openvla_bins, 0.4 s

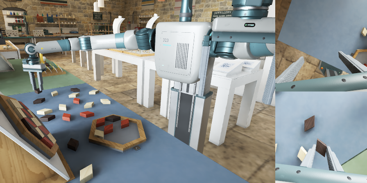R -662 -21 1217, -2 94 33, -99 -7 13, 38. L 222 6 427, -2 94 33, -95 -12 28, 128. Base. Camera 458, 2 -94 -33

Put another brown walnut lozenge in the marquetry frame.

187 138 83 127 91 116 69 128 128 128 128 128 128 255 128 128 128
